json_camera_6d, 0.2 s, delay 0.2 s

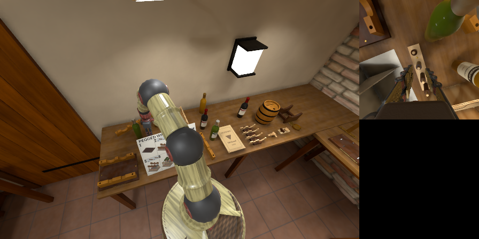R -233 111 1119, 0 66 76, -4 -75 65, 36. Base. Camera 1868, 0 -65 -76
{"arm": {"position": [-0.233, 0.111, 1.119], "rotation": [-0.999, 0.025, -0.027, -0.036, -0.755, 0.655], "gripper": 0.036}, "base": [0.000, 0.000, 0.000]}

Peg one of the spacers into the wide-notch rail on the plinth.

{"arm": {"position": [-0.232, 0.116, 1.123], "rotation": [-0.999, 0.027, -0.024, -0.036, -0.760, 0.649], "gripper": 0.036}, "base": [0.000, 0.000, -0.001]}
